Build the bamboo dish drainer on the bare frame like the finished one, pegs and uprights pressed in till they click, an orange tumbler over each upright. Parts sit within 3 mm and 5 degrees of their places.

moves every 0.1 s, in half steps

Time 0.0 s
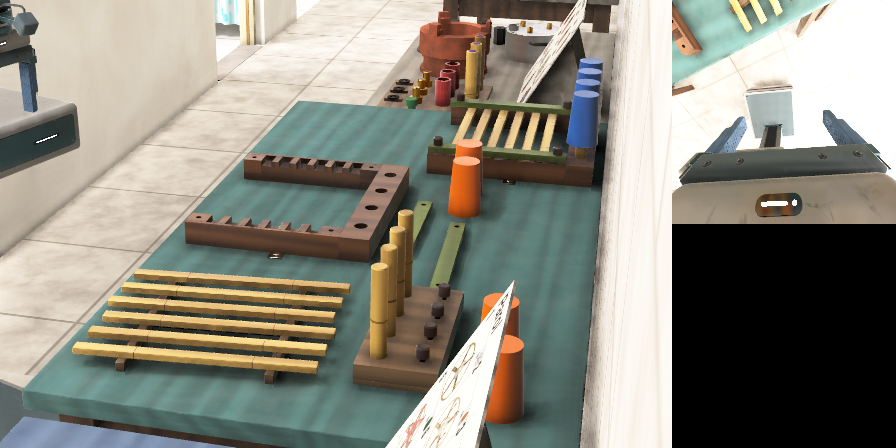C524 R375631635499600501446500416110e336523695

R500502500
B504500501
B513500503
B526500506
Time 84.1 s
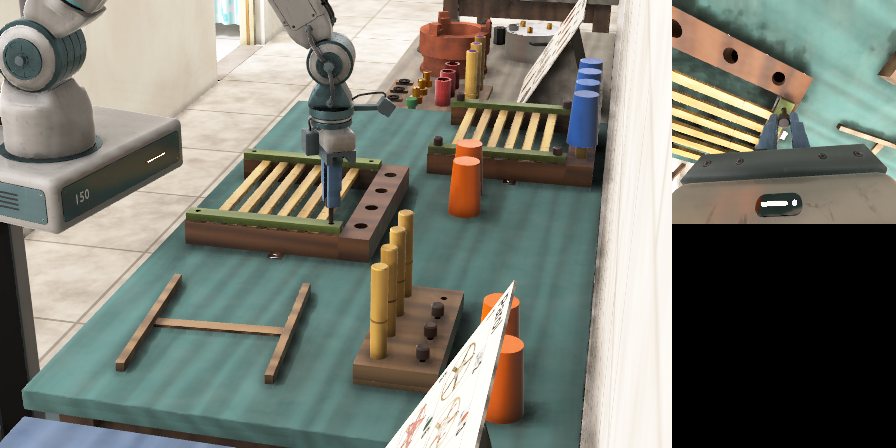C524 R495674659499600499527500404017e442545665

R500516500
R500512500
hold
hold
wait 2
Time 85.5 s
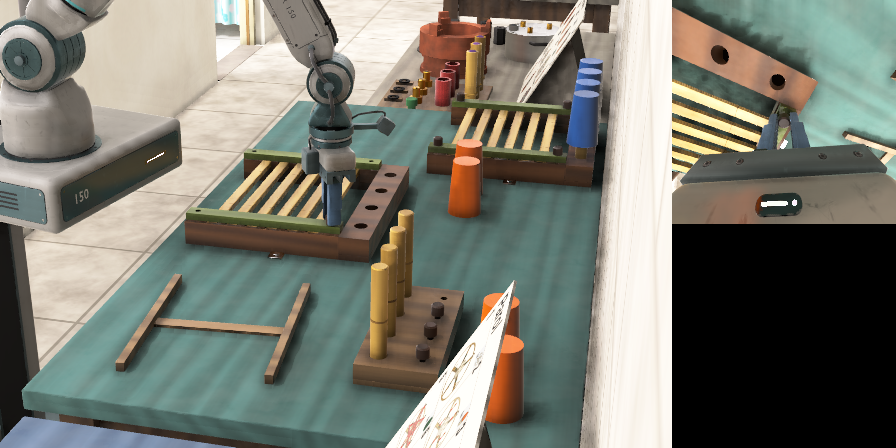C524 R495681659499600499527499404017e447550664

hold
R500508500
R500500500
hold
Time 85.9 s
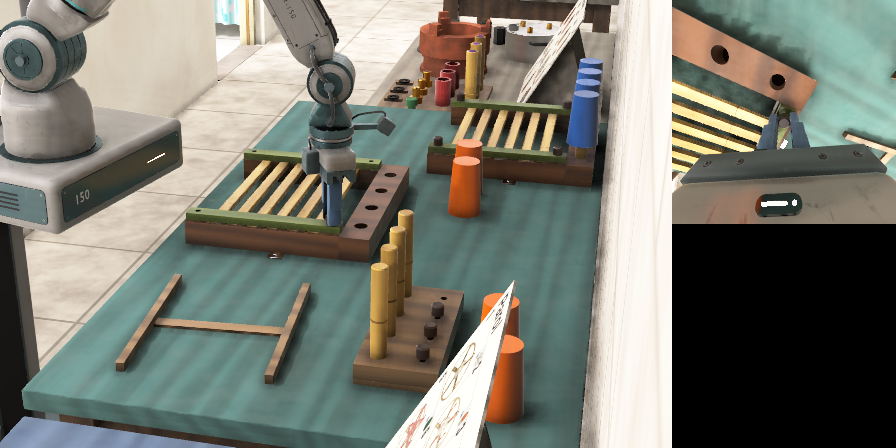C524 R495681659499600499527500404017e447549664

hold
hold
R500498500500500500513
hold
hold
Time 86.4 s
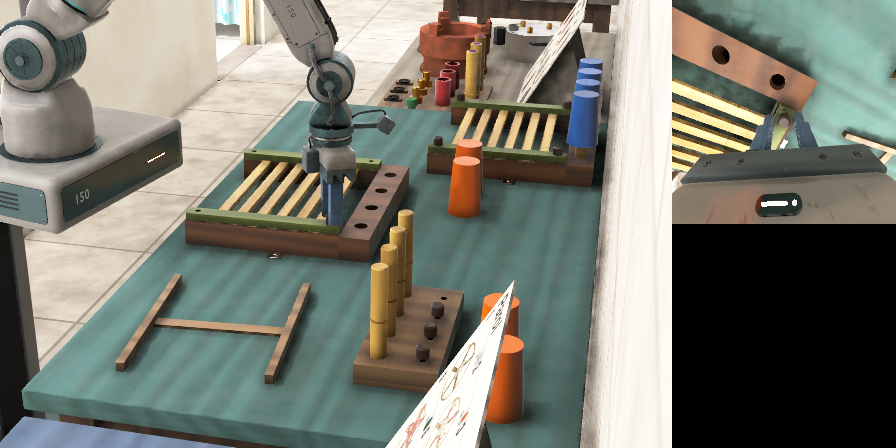C524 R495680659499600499527500404030e447549664

hold
R500478500
R498436500
R505412487
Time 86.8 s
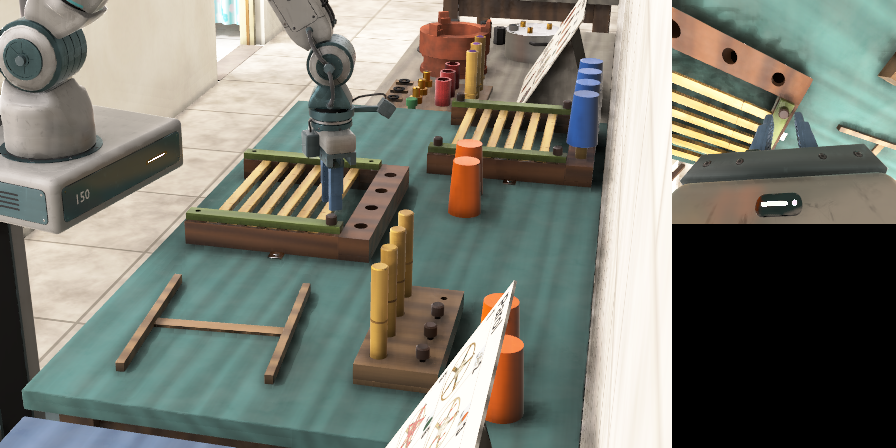C524 R495671658499600499527499404030e443545665

R520416463
R535432440
R542446425
R545454417500500500506
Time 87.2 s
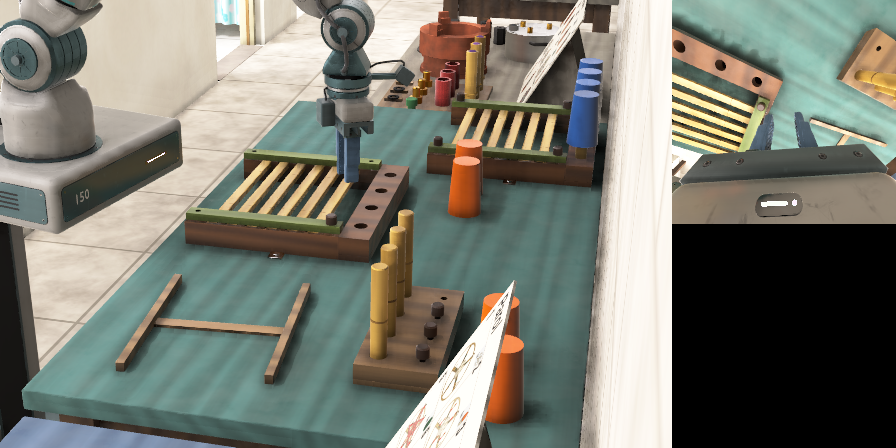C524 R503656645499600499527500404030e437542661

R548462414
R549468412
R551474410
R551480410
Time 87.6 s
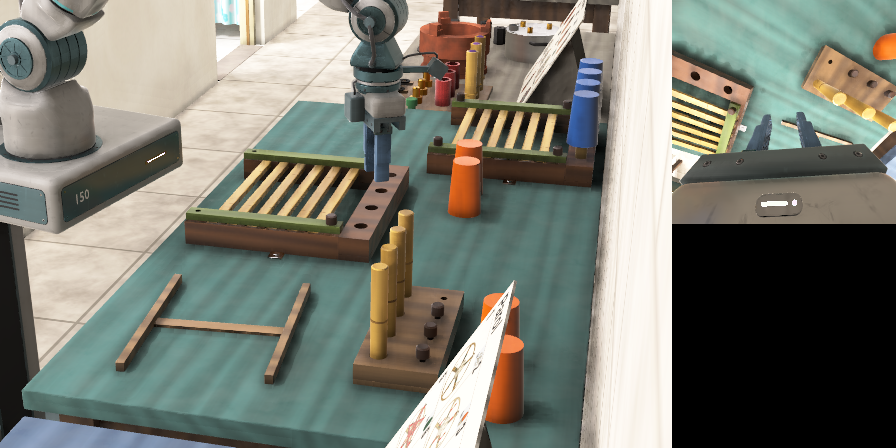C524 R512650628499600500527500404036e440547652

R551486408
R551496408
R551508408
R551526412
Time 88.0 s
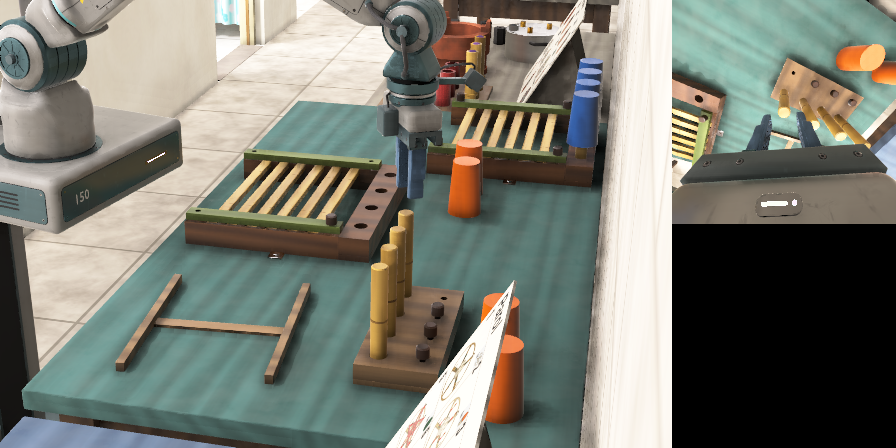C524 R522648607499600500527500404036e448560642

R548544416
R539564428
R529584447
R521598466
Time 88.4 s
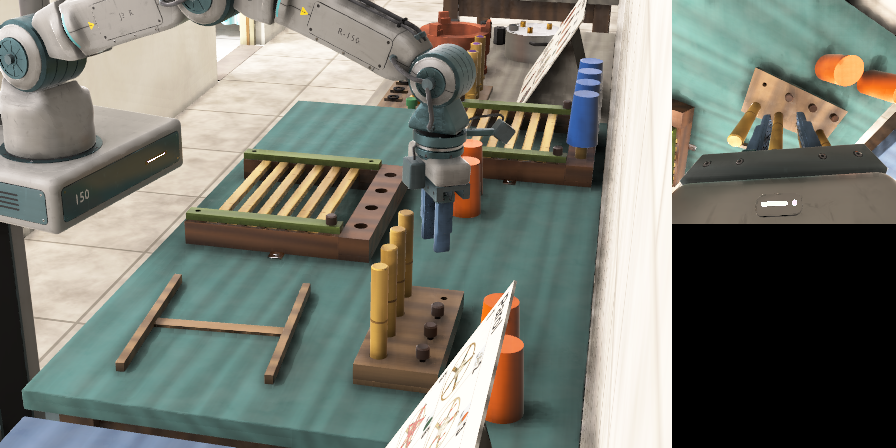C524 R531663591499600500527500404036e456581633

R512604482
R504590493
R500558498
R500528500
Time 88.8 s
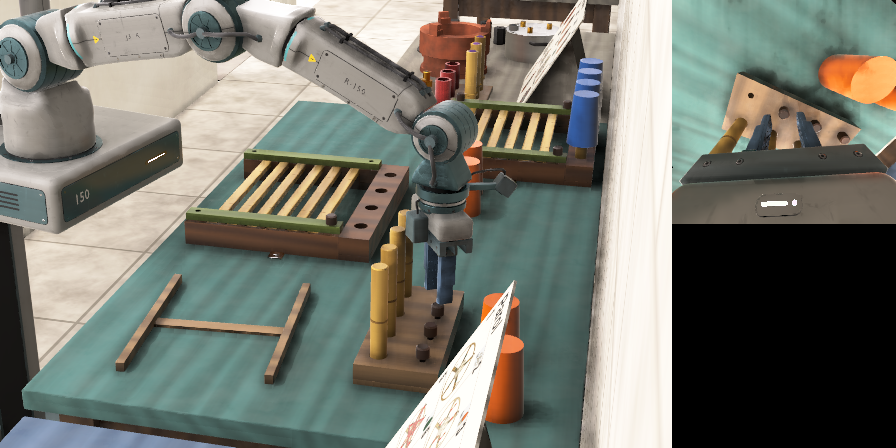C524 R532679589499600500527500404036e459594631

R500510502500500500500
hold
R502502500
hold
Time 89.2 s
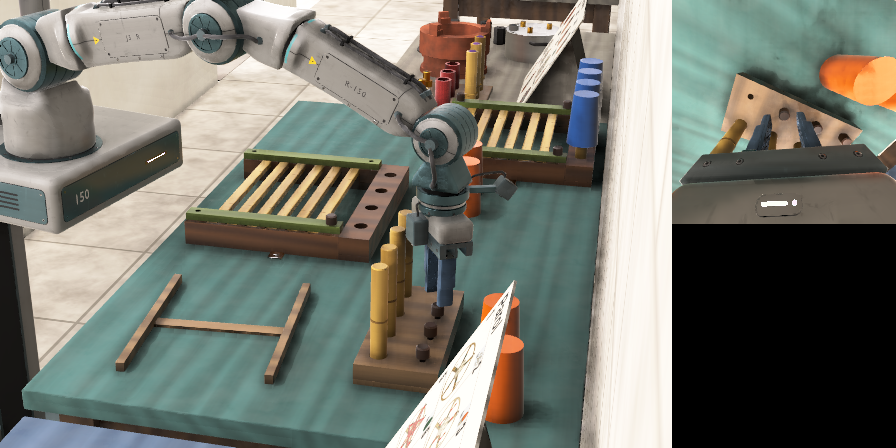C524 R532680589499600500527500404036e460594631

hold
hold
R500518500
R500532500
R500530500
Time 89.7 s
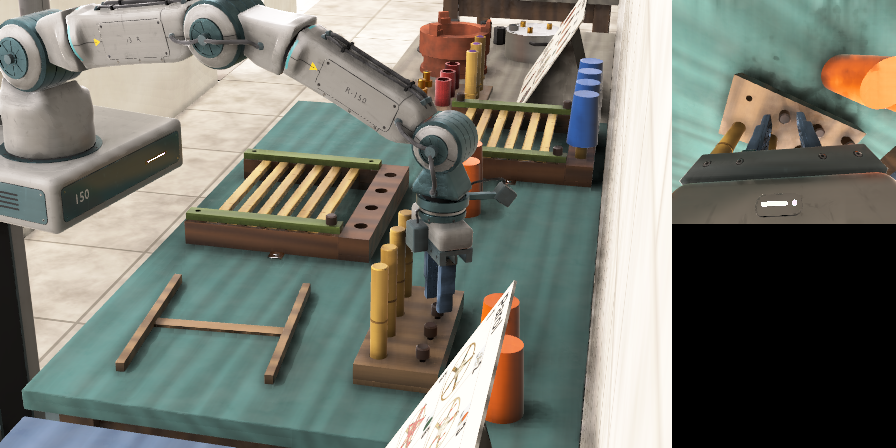C524 R532683589499600500527500404036e460597630

R500514498
R500506500
hold
R500502500500500500464
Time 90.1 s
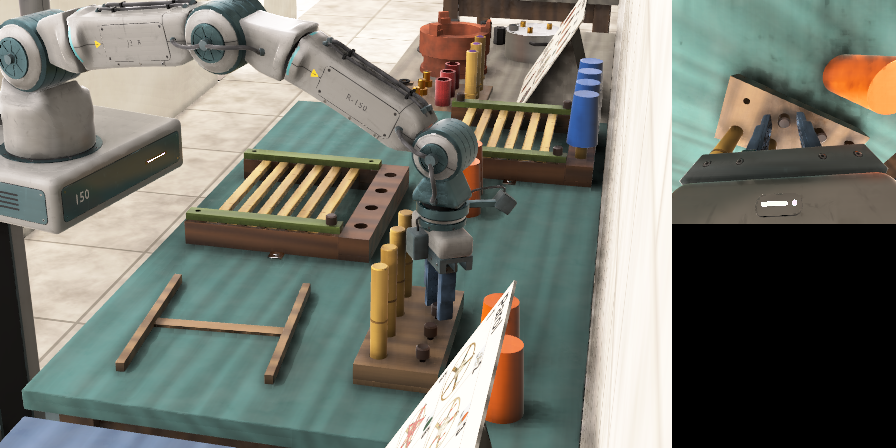C524 R532685589499600500527500404036e460598630

hold
hold
R500502500
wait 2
R500456500
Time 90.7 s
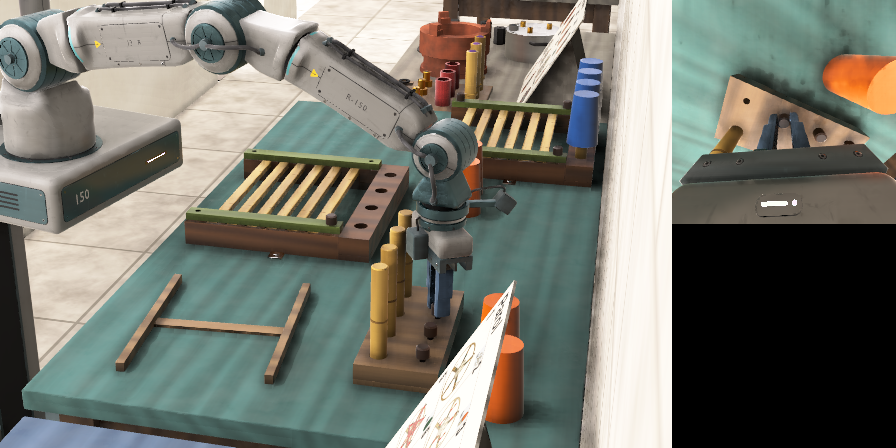C524 R532685589499600500527500404017e460598630

R500410500
R498386500
R497392504
R490396510
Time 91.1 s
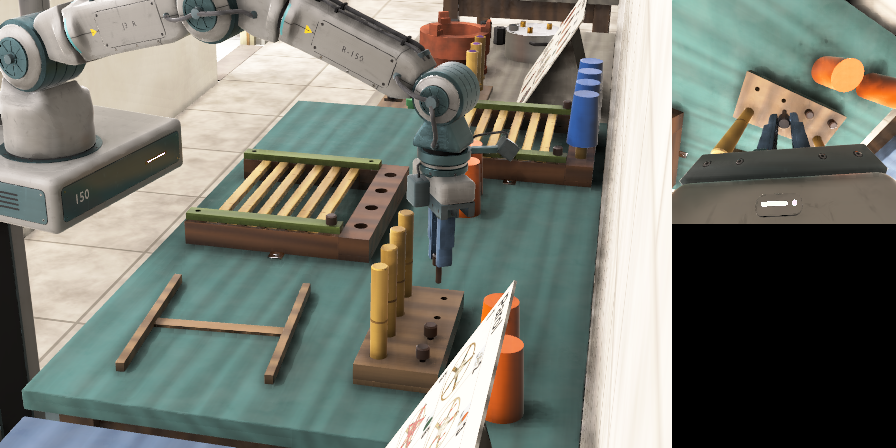C524 R532663589499600500527500404017e457586632

R479402522
R459418541
R443438558
R431466570
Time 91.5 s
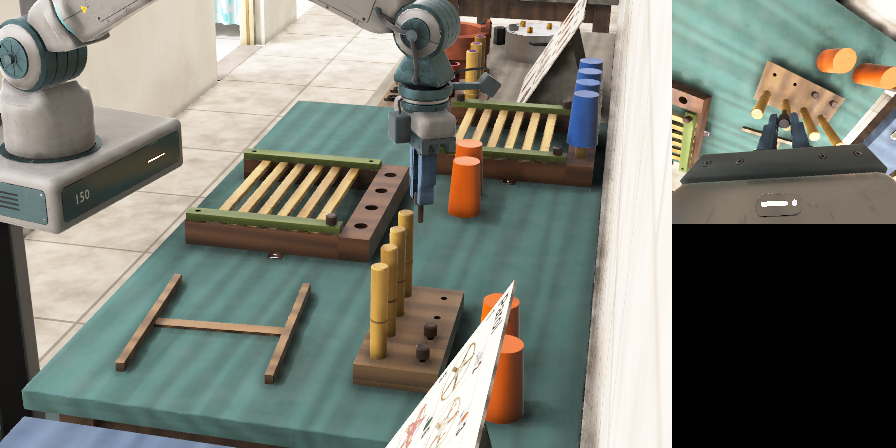C524 R524645598500600499527500404017e449564638

R425492577
R425516577
R428530575
R431546570
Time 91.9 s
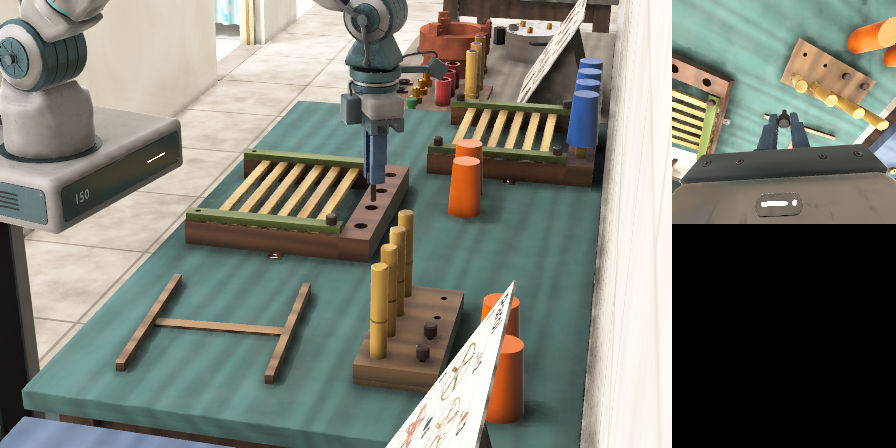C524 R508646615500600499527500404017e438547647

R433558566
R441570559e492484527
R449580551
R461592539
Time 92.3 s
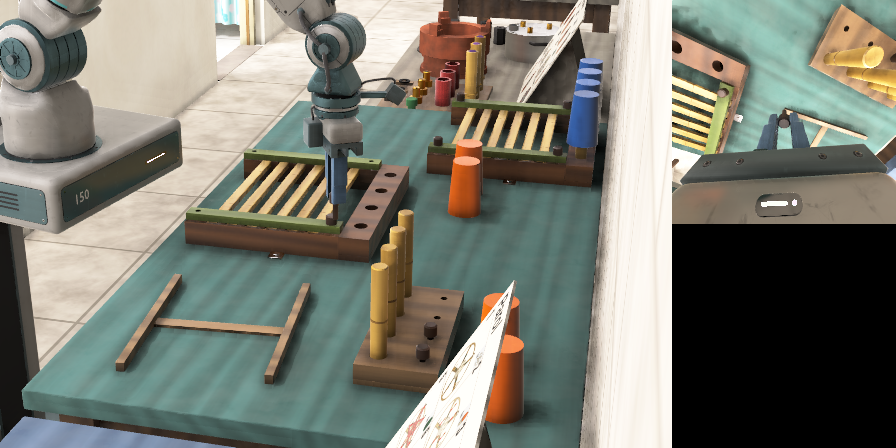C524 R496661628499600500527500404017e436544652

R474594525
R487562512
hold
R498502502
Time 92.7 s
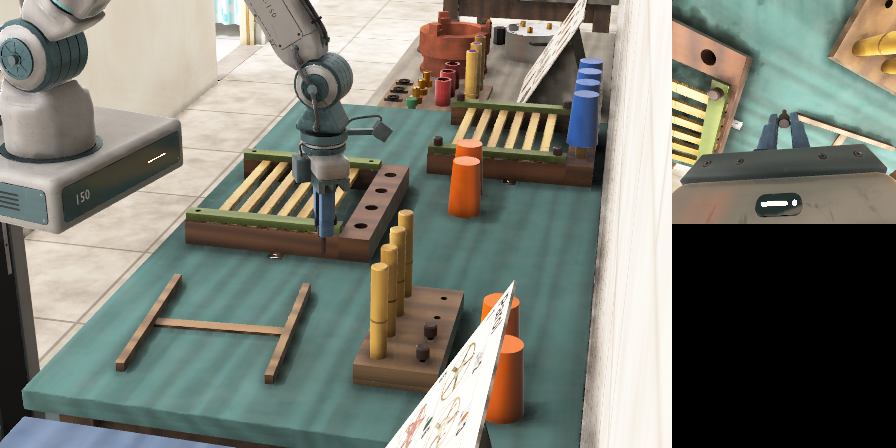C524 R492674632499600500527500404017e440548651

hold
R502500500
R502490500e500488500
R500476500e500472500
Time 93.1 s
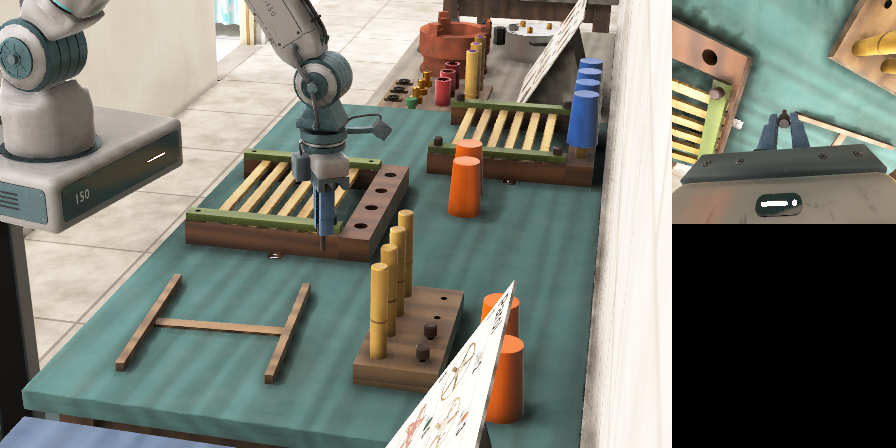C524 R492673632499600500527500404017e440547651

R500462498e498460500
R500454500e496454501
R500452500e495452503
R498460500e500456502
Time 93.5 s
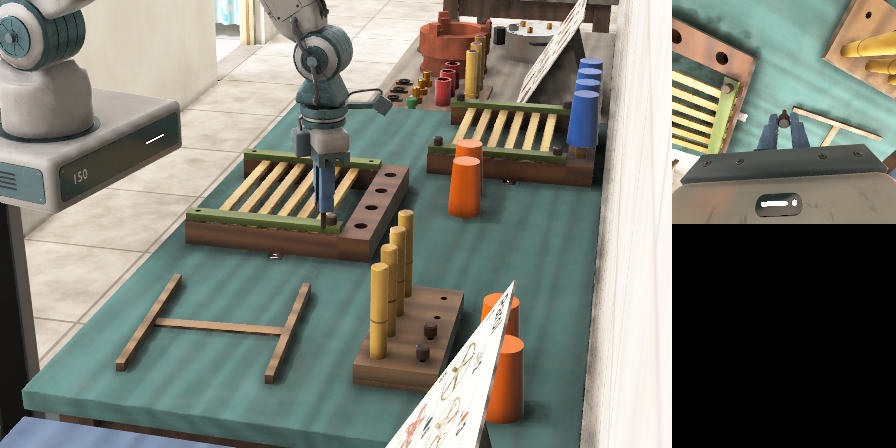C524 R492664632499600500527500404017e440537652

R498476500e505466497
R500492500
hold
hold
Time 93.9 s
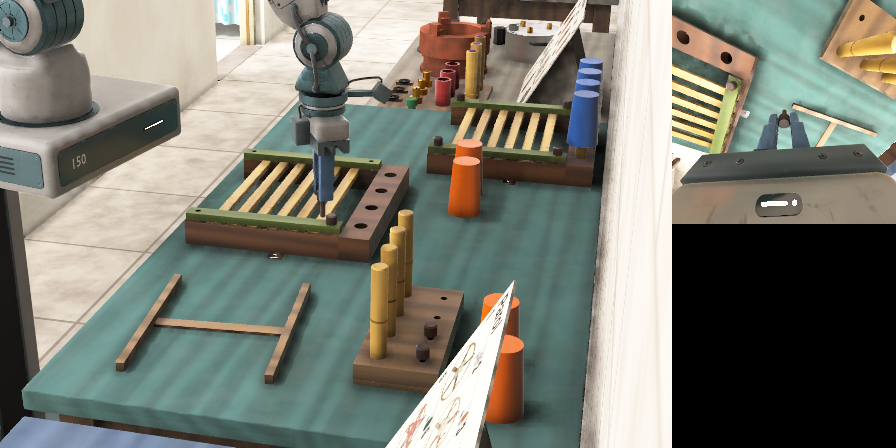C524 R492660632499600500527500404017e440533651

hold
hold
B498500500
B488500500
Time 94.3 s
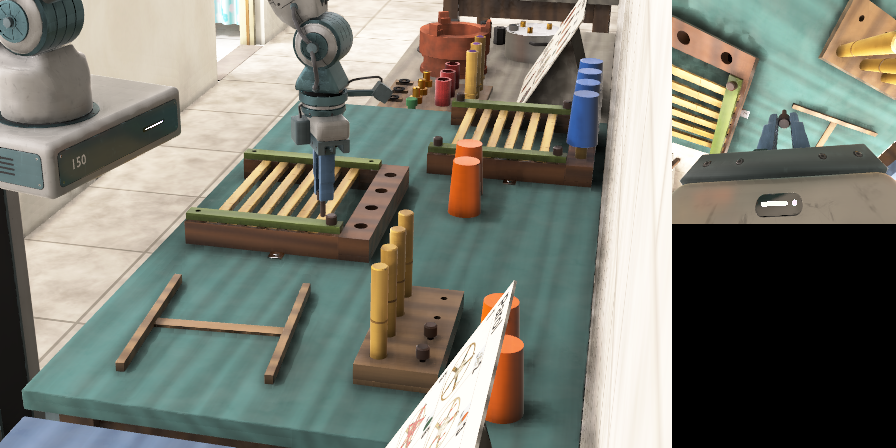C524 R492659632499600500527500404017e440533651

B473500500
B459500500
B451500500
B450500500
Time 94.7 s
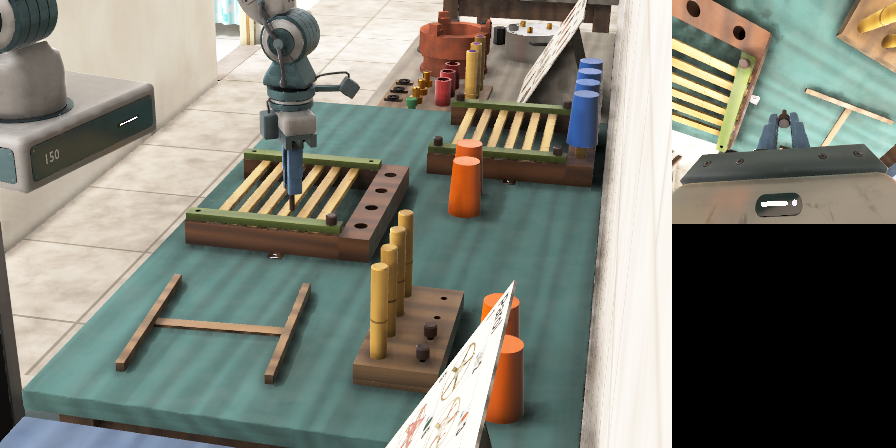C524 R478659639499600500527500404017e426533658

B458500500
B471500500
B487500500
hold
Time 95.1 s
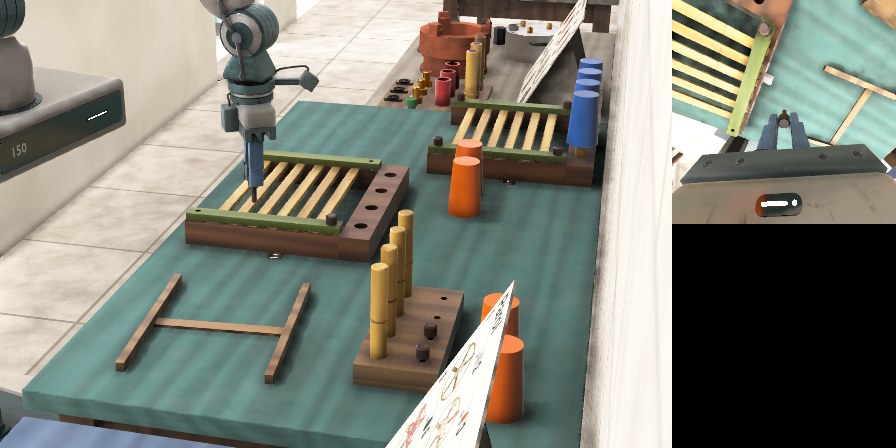C524 R466659645499600500527500404017e414533664

hold
hold
hold
hold
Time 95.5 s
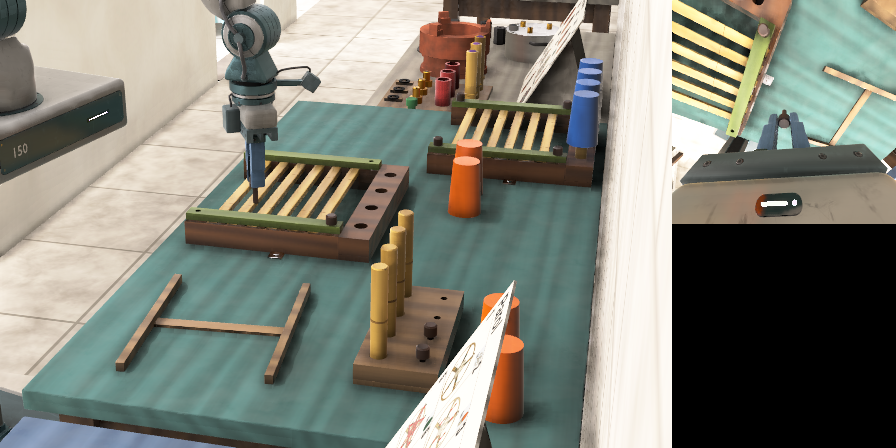C524 R466659645499600500527500404017e414533664

hold
R472508527
R446514554
R435516566
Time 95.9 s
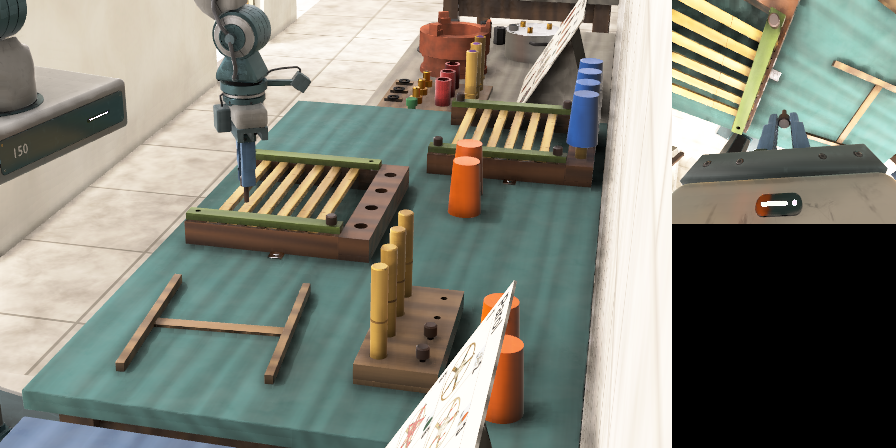C524 R461661650499600500527500404017e413531667

R435518566502500500500
R436522564
R438524563502500500500
R441532561
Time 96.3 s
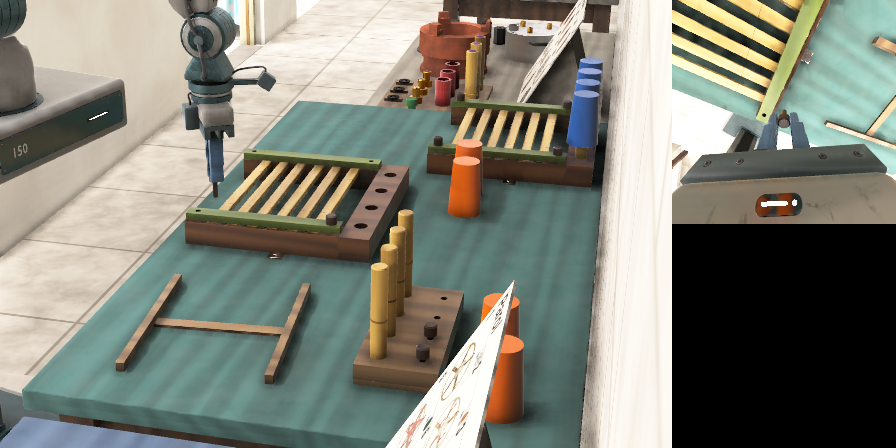C524 R447665665500600500527500404017e411527673

R448538555
R467536532502500500500
R488530510
R498518500
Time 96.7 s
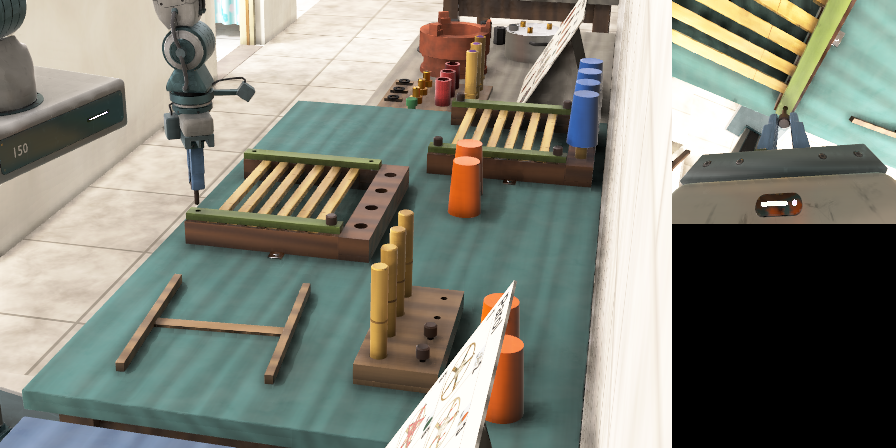C524 R440672673499600501527501404017e415530676

hold
hold
R500502500
hold
hold
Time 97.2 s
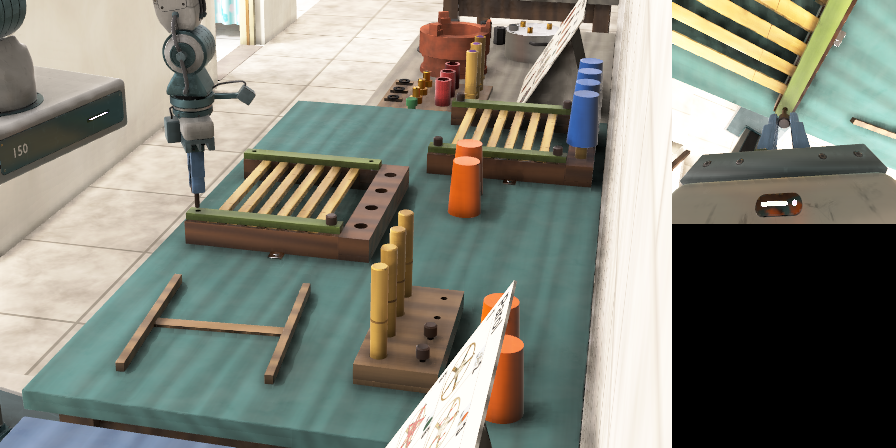C524 R440672673499600501527501404017e415530676

hold
R500506498
R502510498
R502514498
R500516500
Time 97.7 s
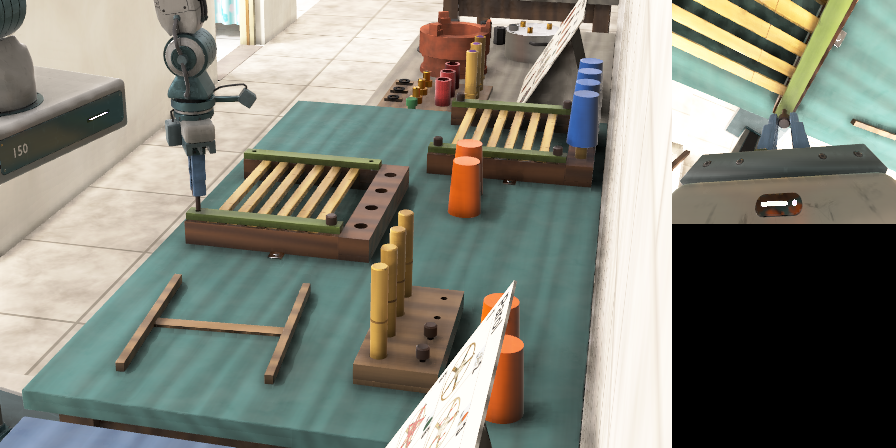C524 R441674672499600501527501404017e417531675

R498512500
hold
R500502500
hold
hold
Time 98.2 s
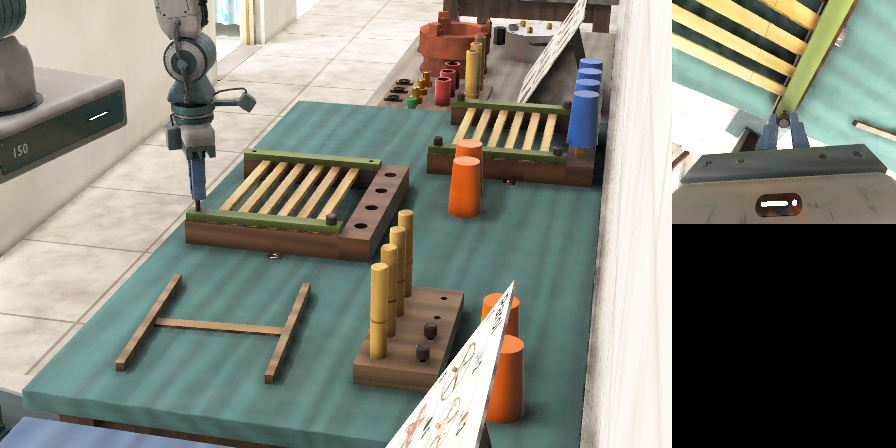C524 R441675672499600501527501404017e418532675

R500514500
R500528500
R500532500
R500532500
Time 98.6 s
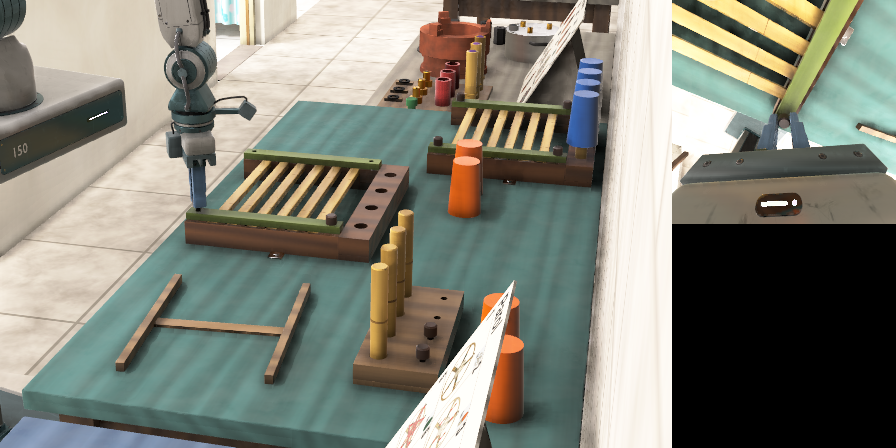C524 R440679672500600501527501404017e421535675

R500528500
R500522500500500500500
R500516500
hold
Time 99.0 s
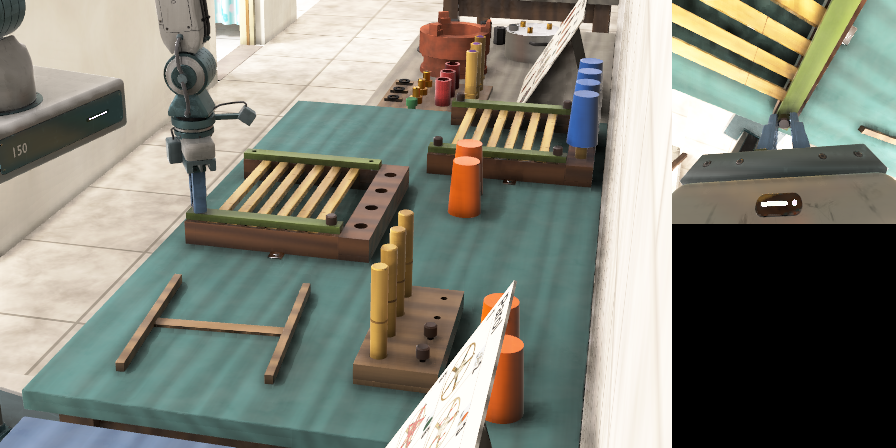C524 R441681673500600501527501404017e422537675

hold
hold
R500506500
R500502500
R500500500
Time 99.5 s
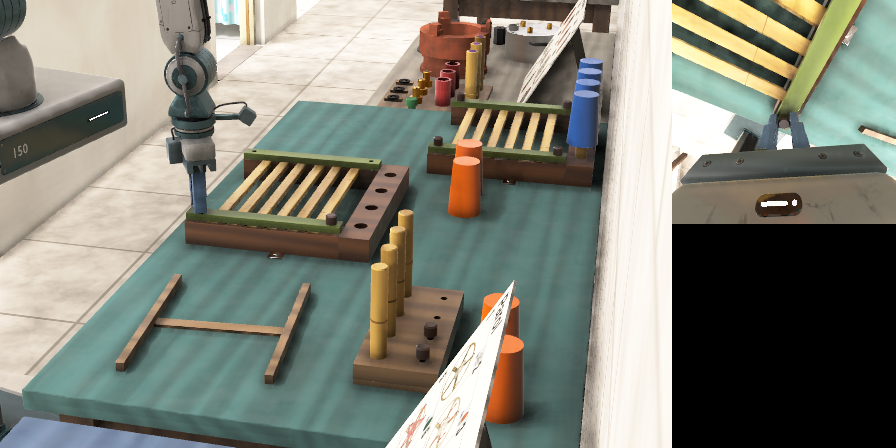C524 R441681673500600501527501404017e422537675

hold
hold
R500500500500500500513
hold
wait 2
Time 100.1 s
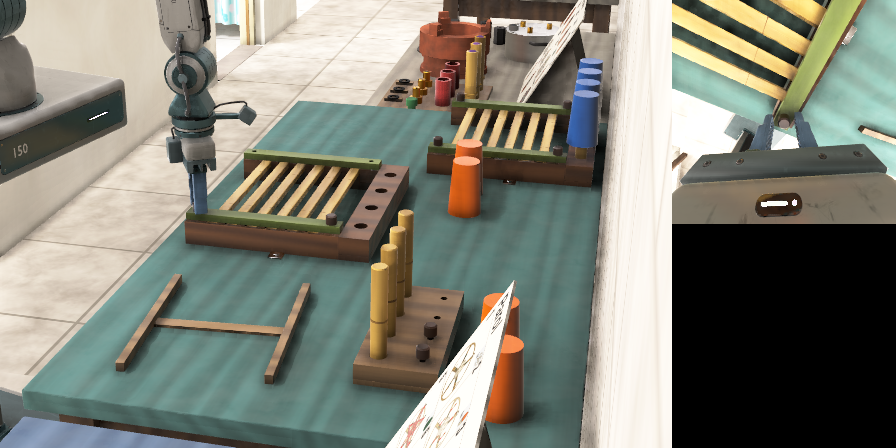C524 R441681673500600501527501404030e422537675

R500482500
R500446500
R505426487500504500500
R515432464500512500500
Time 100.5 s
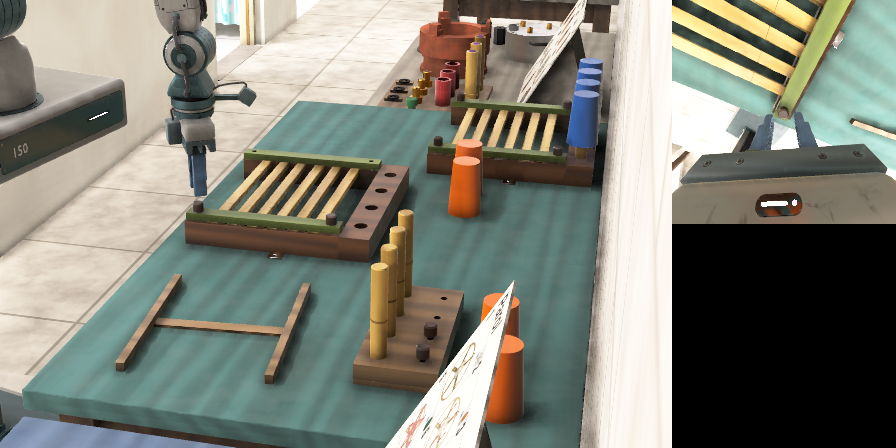C524 R441671672500600501526501403030e414529676

R525444446500518500500
R529450437500520502500
R530454433500522502506
R533458429500522500500
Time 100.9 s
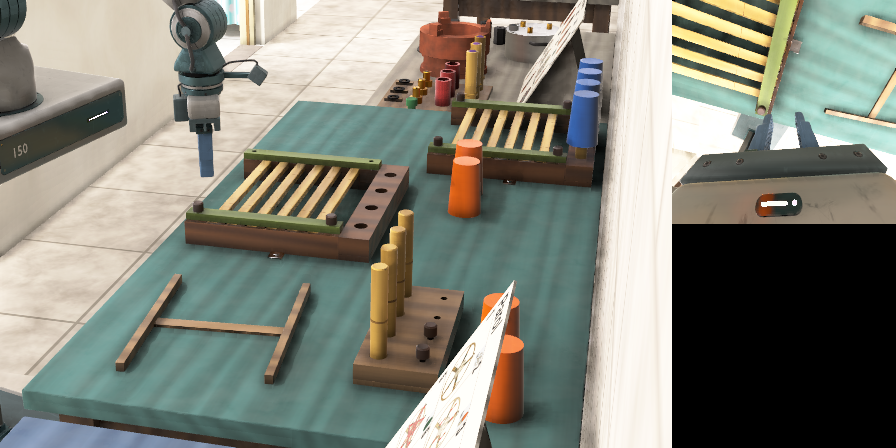C524 R447659659500600501511501401036e406524672

R533462427500522500500
R533462427500524500500
R533468429500524500500
R533480427498522500500
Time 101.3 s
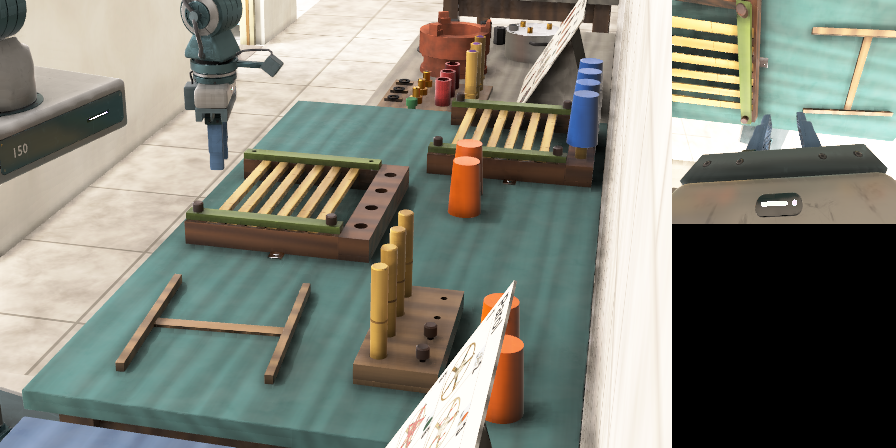C524 R454650643500600501494501400036e404524667

R526490442498518500500
R513498474
R503502495500502500500
hold
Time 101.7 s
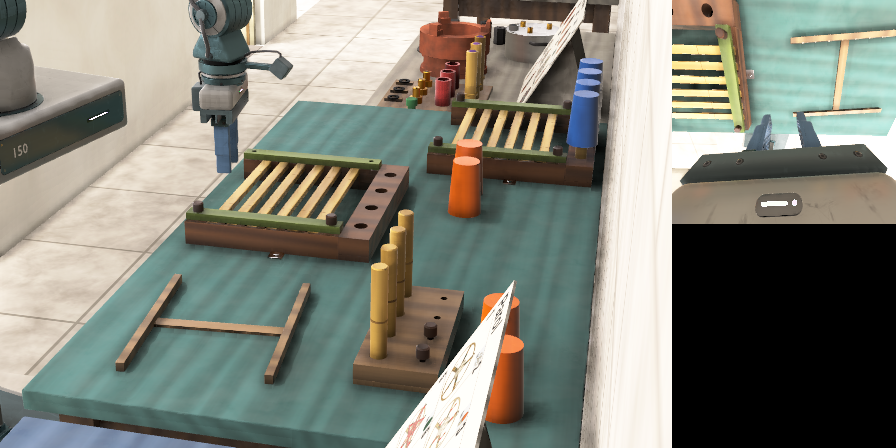C524 R457649635500600501486501401036e405526665

R500502500
B503500499
B511500498
B522500496
